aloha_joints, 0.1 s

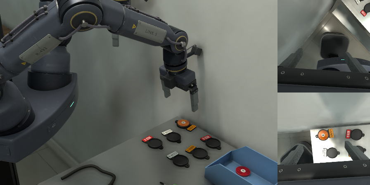R joints -19 58 16 74 -34 51 -6, 549 83 107, 14 19 -97, 81 -58 0, 110. L joints -15 -3 1 117 -20 73 23, 316 205 259, 0 0 -100, 0 -100 0, 110. Torso joints 509. Camera 646 -904 653, -21 86 -47, 97 23 0
[-0.259, -0.058, 0.022, 2.048, -0.350, 1.271, 0.406, 1.00, -0.337, 1.020, 0.285, 1.285, -0.586, 0.893, -0.106, 1.00, 0.509]

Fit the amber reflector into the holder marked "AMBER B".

[-0.259, -0.057, 0.022, 2.047, -0.350, 1.271, 0.407, 1.00, -0.335, 0.986, 0.292, 1.298, -0.576, 0.916, -0.112, 1.00, 0.509]
